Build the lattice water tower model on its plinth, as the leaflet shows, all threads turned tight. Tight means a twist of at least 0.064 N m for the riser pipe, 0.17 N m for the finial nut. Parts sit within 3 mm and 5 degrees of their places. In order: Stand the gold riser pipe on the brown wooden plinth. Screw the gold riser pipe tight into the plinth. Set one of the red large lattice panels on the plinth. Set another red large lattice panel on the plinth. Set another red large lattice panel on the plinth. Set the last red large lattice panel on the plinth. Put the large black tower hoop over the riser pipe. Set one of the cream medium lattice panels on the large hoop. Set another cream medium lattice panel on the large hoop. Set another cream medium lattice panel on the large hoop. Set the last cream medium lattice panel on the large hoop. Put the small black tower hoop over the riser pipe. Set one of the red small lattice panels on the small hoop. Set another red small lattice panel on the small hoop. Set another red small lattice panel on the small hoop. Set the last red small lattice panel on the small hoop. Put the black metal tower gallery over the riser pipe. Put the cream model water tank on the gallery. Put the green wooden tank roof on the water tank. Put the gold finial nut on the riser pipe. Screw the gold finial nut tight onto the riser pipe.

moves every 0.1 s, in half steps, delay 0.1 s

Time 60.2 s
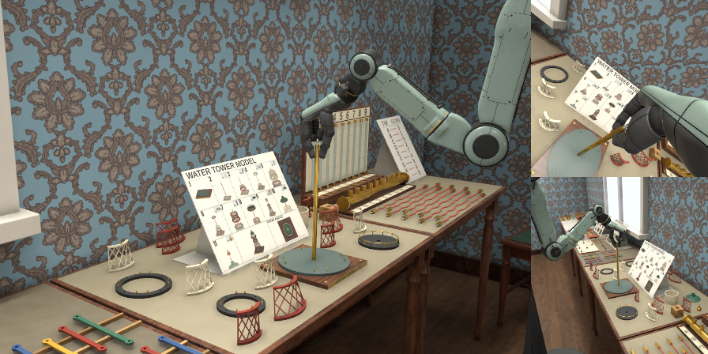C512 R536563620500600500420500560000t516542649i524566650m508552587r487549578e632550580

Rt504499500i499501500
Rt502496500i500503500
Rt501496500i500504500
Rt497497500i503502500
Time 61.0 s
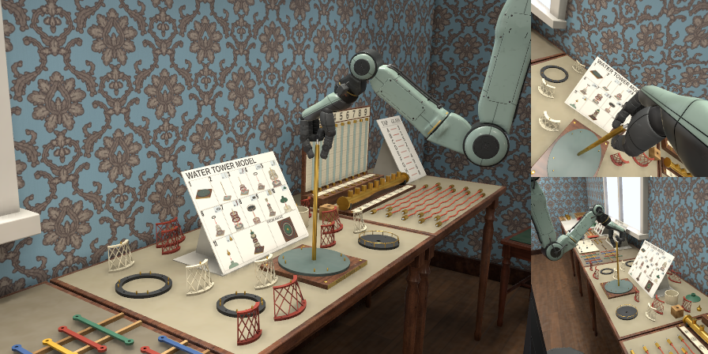C512 R536563620500600500420500560003t512539649i530569651m508552587r487549578e632550580

Rt504509499i498491498
Rt509510499i494489497
Rt511505500i495493498
hold
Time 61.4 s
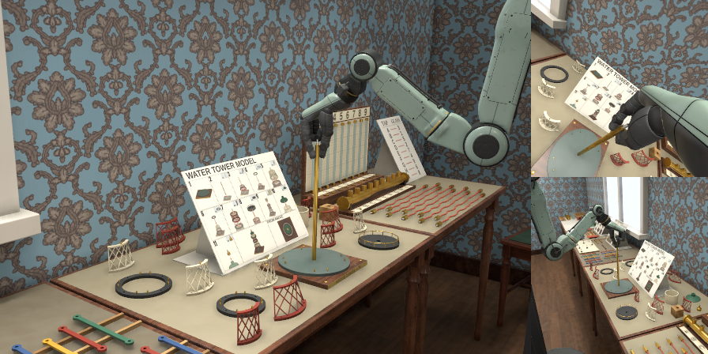C512 R536563620500600500420500560000t509547648i532561650m508552587r487549578e632550580

Rt510505499
Rt510506498i496493496
Rt511507497
Ri495492496
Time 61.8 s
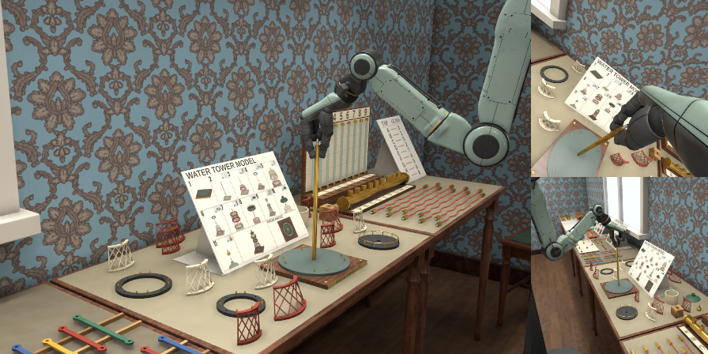C512 R536563620500600500420500560000t511545649i530563651m508552587r487549578e632550580

Rt511509497i496491496
Rt511510497i496490496
hold
Rt506499500i498501500
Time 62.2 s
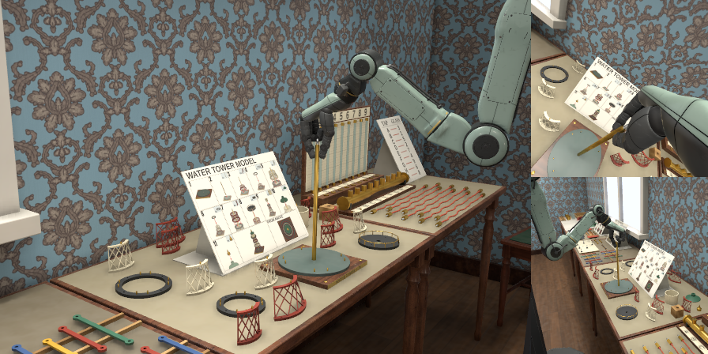C512 R536563620500600500420500560000t515542649i524566650m508552587r487549578e632550579

Rt506497500i500503500
Rt505495500i499505500
Rt501496500i501503500
Rt494499500i506501500
